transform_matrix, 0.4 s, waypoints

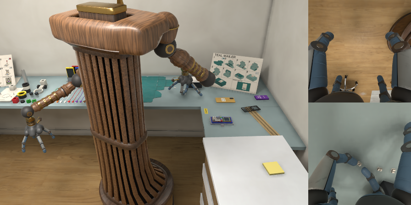R 665 -77 790, -1 -1 -100, 100 10 -1, 24, tips 0 -22 163, 146 0 158, 0 21 163, -146 0 158. L -334 622 662, 0 0 -100, 96 -27 0, 195, tips 0 110 179, 110 0 179, 0 -110 179, -110 0 179. Base. Camera -1053 -931 1866, 70 48 -52, 54 -84 -4
right matrix: -0.098 0.995 -0.010 0.665 0.995 0.098 -0.008 -0.077 -0.007 -0.010 -1.000 0.790; gripper: 0.024; thumb: 0.000 -0.022 0.163; index: 0.146 0.000 0.158; middle: 0.000 0.021 0.163; ring: -0.146 0.000 0.158
left matrix: 0.270 0.963 0.003 -0.334 0.963 -0.270 0.001 0.622 0.001 0.002 -1.000 0.662; gripper: 0.195; thumb: 0.000 0.110 0.179; index: 0.110 0.000 0.179; middle: 0.000 -0.110 0.179; ring: -0.110 0.000 0.179
base: 0.000 0.000 0.000

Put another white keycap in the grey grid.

right matrix: -0.099 0.995 -0.001 0.666 0.995 0.099 -0.006 -0.077 -0.006 -0.002 -1.000 0.783
left matrix: 0.270 0.963 0.002 -0.333 0.963 -0.270 0.002 0.622 0.002 0.002 -1.000 0.662
